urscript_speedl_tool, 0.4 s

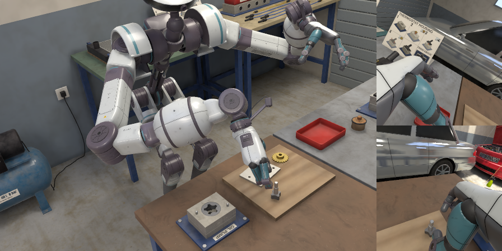R 167 724 816, 36 93 -8, -13 -4 -99, 30, tips 24 23 136, 24 93 137, 9 55 93. L 432 538 1214, -31 61 -73, -94 -11 31, 119, tips 21 13 152, 30 -130 154, 6 -130 154. Camera 810, -6 53 85, 99 11 0

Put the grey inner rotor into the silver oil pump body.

speedl(in_tool([0.000, 0.001, 0.089, 0.00, 0.01, 0.00]), a=5) # right
rq_move(224) # right
set_thumb([0.000, 0.018, -0.001]) # right
set_index([0.002, -0.018, 0.000]) # right
set_middle([0.000, 0.000, 0.000]) # right
speedl(in_tool([0.000, 0.000, 0.000, 0.00, 0.00, 0.00]), a=5) # left
rq_move(0) # left
set_thumb([0.000, 0.000, 0.000]) # left
set_index([0.000, 0.000, 0.000]) # left
set_middle([0.000, 0.000, 0.000]) # left
